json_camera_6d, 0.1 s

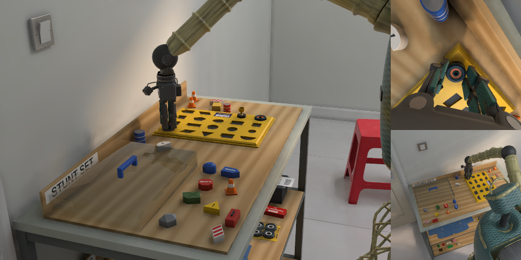R -95 -31 1812, 3 93 38, -17 -37 91, 41. Camera 1512, -3 -92 -38
{"arm": {"position": [-0.095, -0.031, 1.812], "rotation": [-0.985, 0.089, -0.148, -0.171, -0.368, 0.914], "gripper": 0.041}}

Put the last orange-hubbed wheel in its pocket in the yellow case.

{"arm": {"position": [-0.095, -0.026, 1.814], "rotation": [-0.985, 0.089, -0.149, -0.172, -0.369, 0.913], "gripper": 0.033}}
